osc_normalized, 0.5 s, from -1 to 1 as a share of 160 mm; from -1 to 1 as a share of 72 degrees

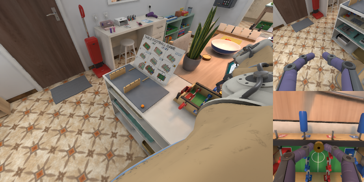R 73 -799 107, 0 0 -100, -100 0 0, 20, tips 0 -18 146, 0 19 146. L 407 381 216, 63 -44 -64, -57 -82 0, 17, tips 0 17 146, 0 -17 146. Base. Head -40 48. Camera 77 -52 654, 51 -43 -74, -64 -77 0

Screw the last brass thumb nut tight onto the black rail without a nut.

[0.005, 0.001, -0.004, 0.000, 0.000, 0.000, 0.91, 0.000, -0.016, 0.006, 0.000, 0.027, 0.018, 0.000, 0.000, 0.000, 0.000, 0.000, 0.000, 0.72, 0.000, 0.000, 0.000, 0.000, 0.000, 0.000, 0.000, 0.000, 0.000, 0.000, 0.000]
